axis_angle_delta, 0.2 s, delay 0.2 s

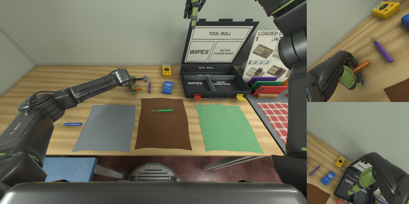R 599 -138 371, 0 0 -100, 100 0 0, 96, tips 15 -12 123, 21 106 124, 4 106 125, -13 107 122, -28 104 102. L 588 125 -5, 2 -1 -100, -100 -3 -2, 14, tips 17 -26 106, 17 -67 107, 6 -43 74, -10 -40 66, -22 -39 59. Base. Head 0 52. Camera 98 0 504, 61 0 -79, 0 -100 0

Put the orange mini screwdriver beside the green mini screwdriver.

right position: 0.0 0.0 0.0; rotation: 0.93 0.36 0.05 0.1
left position: -0.1 0.0 -0.2; rotation: 0.40 0.90 -0.16 0.2; gripper: 0.5; thumb: 0.0 -0.5 0.1; index: 0.1 0.8 0.0; middle: 0.0 0.0 -0.1; ring: 0.0 0.0 0.0; little: 0.0 0.0 0.0
base: 0.0 0.0 0.0
